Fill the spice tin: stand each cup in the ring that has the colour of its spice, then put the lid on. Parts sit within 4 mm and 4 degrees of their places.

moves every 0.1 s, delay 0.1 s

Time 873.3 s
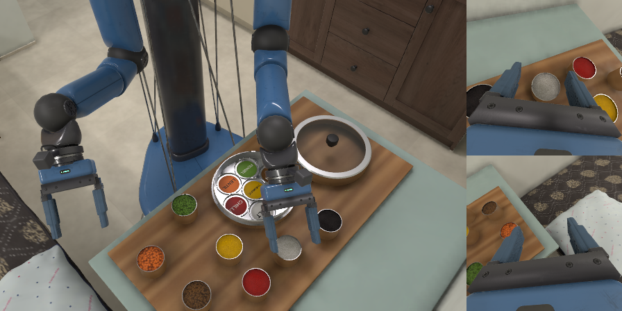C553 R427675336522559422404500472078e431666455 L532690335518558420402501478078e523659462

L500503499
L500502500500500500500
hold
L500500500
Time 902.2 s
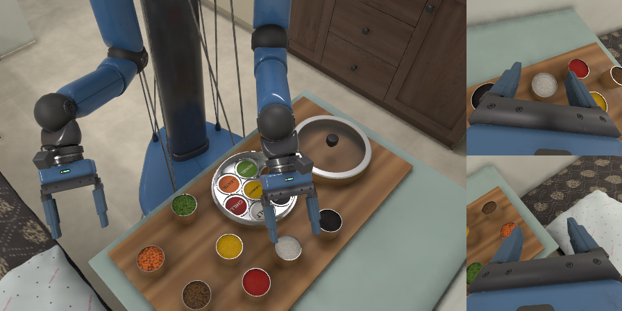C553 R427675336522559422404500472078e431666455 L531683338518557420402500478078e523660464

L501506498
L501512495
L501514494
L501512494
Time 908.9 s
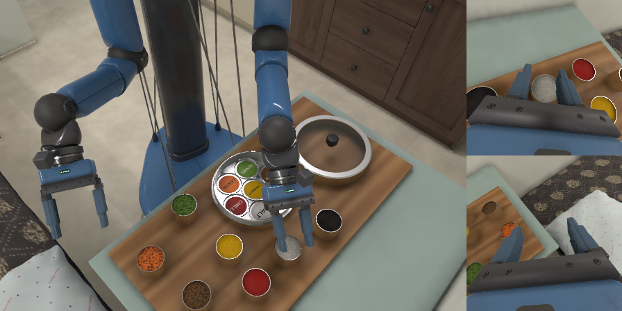C553 R427675336522559422404500472078e431666455 L532688335518558420402500478045e523659461

L498489508
L499501506
L500504504
hold
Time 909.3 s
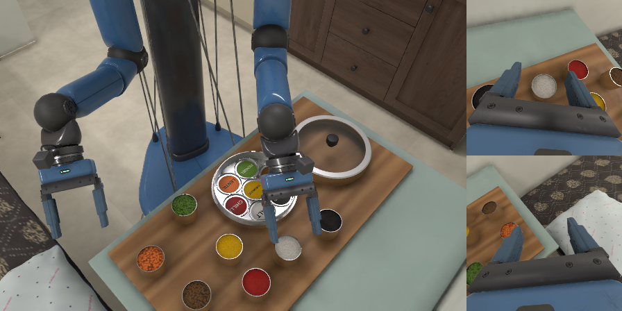C553 R427675336522559422404500472078e431666455 L531683338518558420402500478078e523660464

hold
hold
L500506497
L500513494
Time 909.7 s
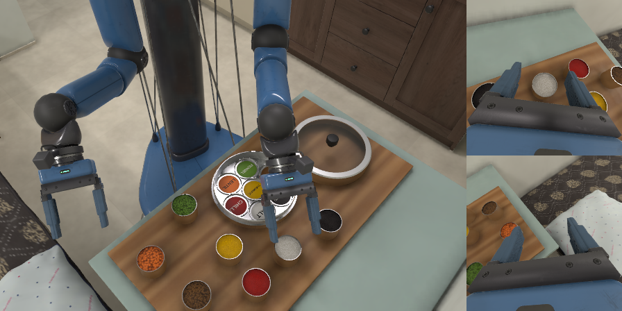C553 R427675336522559422404500472078e431666455 L531684338518558420402500478078e523660464

L501514493
L501512494
L501509496
L501506498500500500467
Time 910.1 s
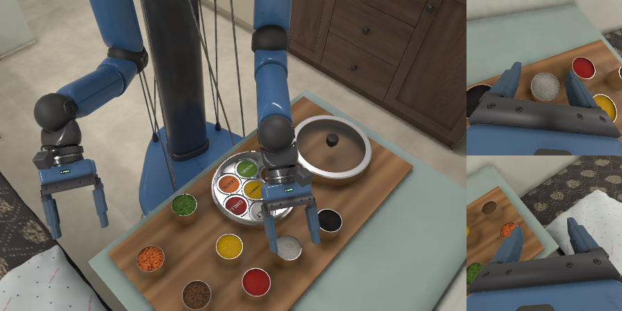C553 R427675336522559422404500472078e431666455 L532690335518558420402500478078e523659462

L501503499
L500502499
hold
hold
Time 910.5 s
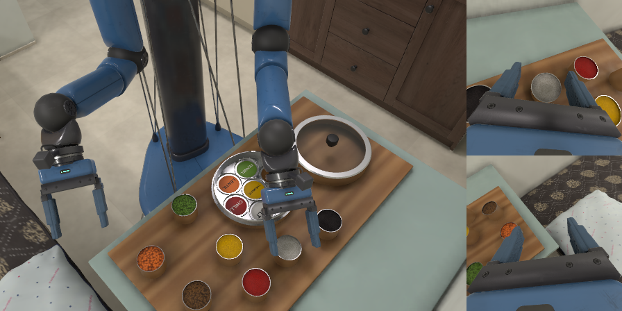C553 R427675336522559422404500472078e431666455 L532691334518558420402500478073e523659461

hold
hold
hold
hold
L500492500
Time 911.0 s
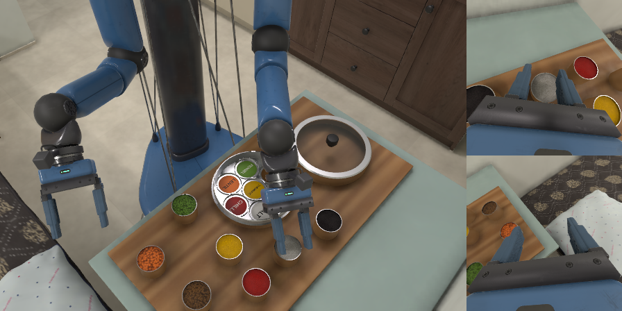C553 R427675336522559422404500472078e431666455 L532691334518558420402500478045e523659461

L500484501500500500533
L499478505
L499478508
L499489508
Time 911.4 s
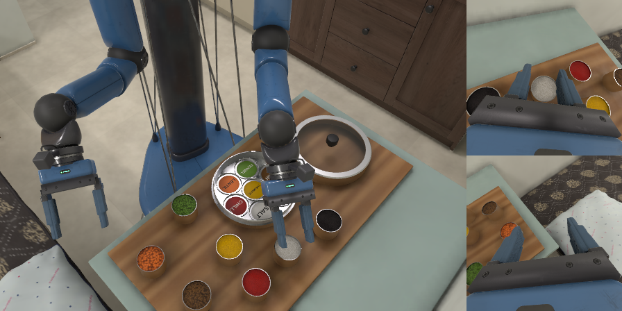C553 R427675336522559422404500472078e431666455 L532685335518558420402500478046e523659462

L499501506
L499505503
hold
hold
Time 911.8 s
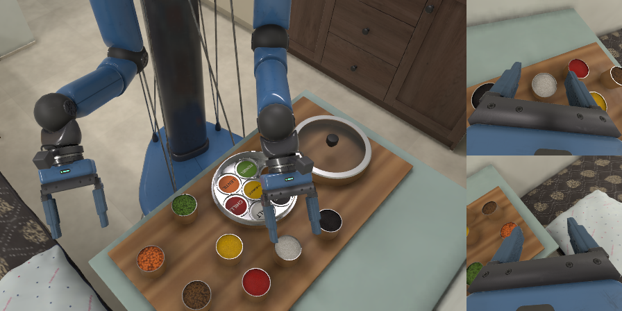C553 R427675336522559422404500472078e431666455 L531683338518558420402500478078e523660464

hold
L501506498
L501512495
L501513494
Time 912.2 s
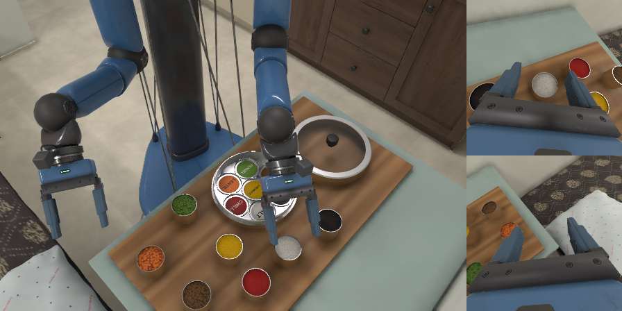C553 R427675336522559422404500472078e431666455 L531685337518558420402500478078e523660464

L501512494
L501509496
L501506498500500499467
L501504499
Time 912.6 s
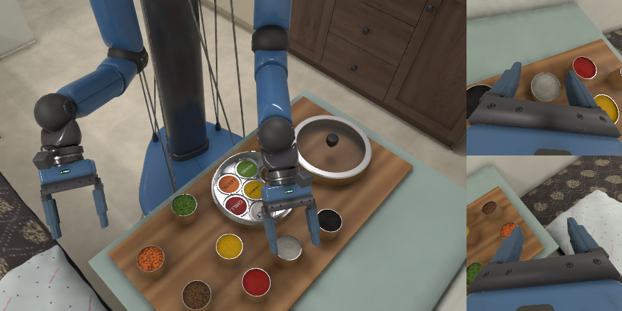C553 R427675336522559422404500472078e431666455 L532690335518558420402500478078e523659462

L500502499
hold
hold
hold
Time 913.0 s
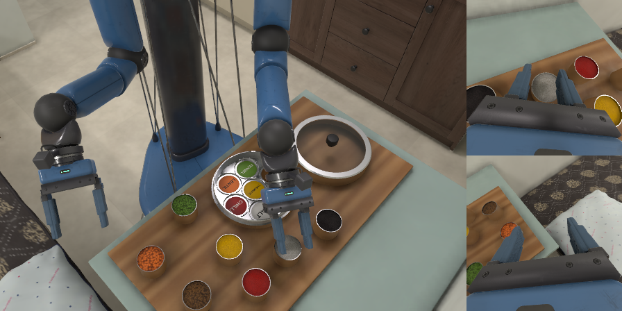C553 R427675336522559422404500472078e431666455 L532691334518558420402501478045e523659461

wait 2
L500492500
L500484501500500500533
L499479504
L498478508
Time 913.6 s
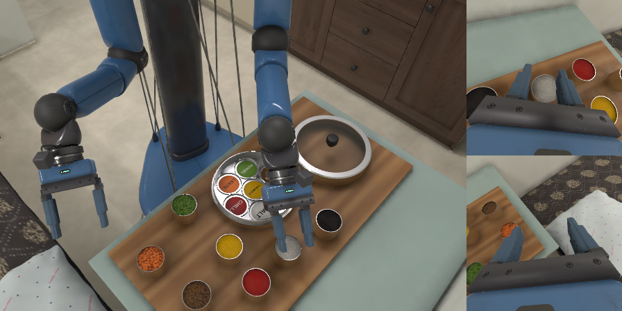C553 R427675336522559422404500472078e431666455 L532688335518558420402500478045e523659461

L498489508
L499501506
L500504503
hold
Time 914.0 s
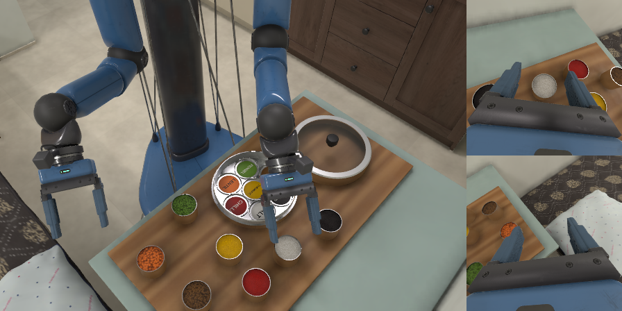C553 R427675336522559422404500472078e431666455 L531683338518558420402500478078e523660464

hold
L500507498
L501513495
L501514493
